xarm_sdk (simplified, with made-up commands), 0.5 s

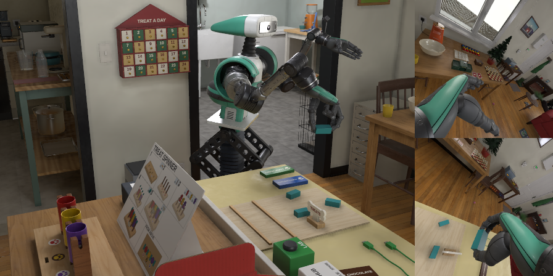R 461 -645 1128, 4 -19 -98, 91 41 -5, 45, tips 15 14 124, 24 73 126, 6 73 125, -10 43 55, -22 42 51. L 480 313 1224, 55 -75 -37, -77 -63 13, 96, tips 15 12 123, 21 -106 124, 4 -106 125, -13 -107 122, -28 -104 102. Base. Camera 593 -2140 1592, -32 89 -32, 94 33 -1
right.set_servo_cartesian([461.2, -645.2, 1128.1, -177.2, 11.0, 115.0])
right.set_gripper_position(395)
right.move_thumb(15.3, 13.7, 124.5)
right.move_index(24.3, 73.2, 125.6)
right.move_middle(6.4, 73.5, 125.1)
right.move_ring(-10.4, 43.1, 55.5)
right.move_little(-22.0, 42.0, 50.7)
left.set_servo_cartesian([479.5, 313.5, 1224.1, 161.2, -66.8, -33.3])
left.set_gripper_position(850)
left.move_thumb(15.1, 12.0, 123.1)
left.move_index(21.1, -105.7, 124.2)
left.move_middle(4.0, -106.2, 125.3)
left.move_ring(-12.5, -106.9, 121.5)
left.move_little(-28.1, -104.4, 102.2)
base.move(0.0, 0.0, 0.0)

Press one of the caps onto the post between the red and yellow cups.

right.set_servo_cartesian([459.3, -646.9, 1128.1, -177.3, 10.9, 115.0])
right.set_gripper_position(262)
right.move_thumb(18.3, 49.5, 115.0)
right.move_index(21.6, 53.6, 120.3)
right.move_middle(5.7, 57.0, 119.5)
right.move_ring(-10.6, 42.8, 55.6)
right.move_little(-21.5, 42.0, 50.6)
left.set_servo_cartesian([477.1, 311.2, 1225.8, 161.6, -66.8, -33.6])
base.move(-44.6, -48.3, -1.9)
